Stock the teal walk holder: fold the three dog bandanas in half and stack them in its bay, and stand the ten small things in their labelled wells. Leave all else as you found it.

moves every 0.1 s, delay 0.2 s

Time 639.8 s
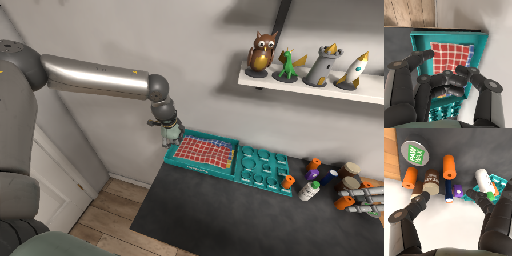C545 R647634306489589545402499478067t500457645i523601631m500542647r477602629e648559199 L486636369510595530529469590000t500522637i523468646m500520610r477520610e415538325

R521521495
R514521497502500499500
R508518497
R504511497
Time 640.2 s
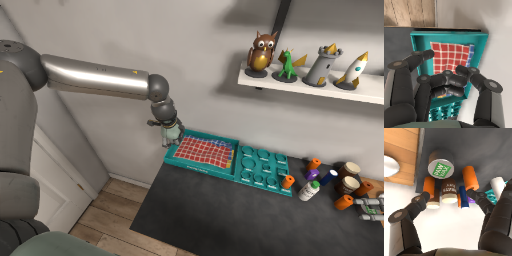C545 R662643303488586550402499478067t500457645i523601631m500542647r477602629e647560198 L486636369510595530529469590000t500522637i523468646m500520610r477520610e415538325

hold
hold
hold
hold
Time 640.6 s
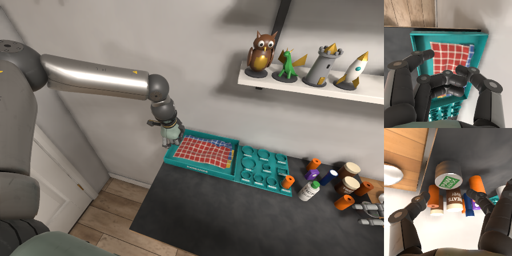C545 R665649302489585551402500478067t500457645i523601631m500542647r477602629e647561198 L486636369510595530529469590000t500522637i523468646m500520610r477520610e415538325

R499501500
R499503499
R498505498500501501500
R497506498
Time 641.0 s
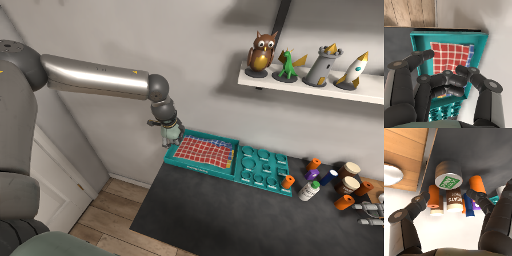C545 R665649302489585551402500478067t500457645i523601631m500542647r477602629e647561198 L486636369510595530529469590000t500522637i523468646m500520610r477520610e415538325

R497508499
R498509499
R499509499501500500500
R498508499
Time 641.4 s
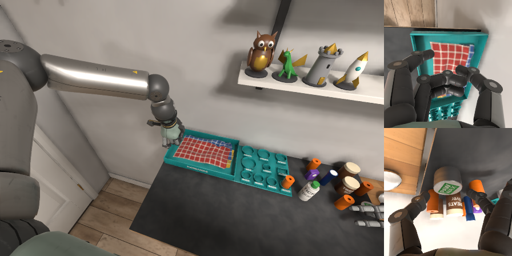C545 R664653302489585551402499479067t500457645i523601631m500542647r477602629e647562199 L486636369510595530529469590000t500522637i523468646m500520610r477520610e415538325

R498505499
R499503499
hold
hold
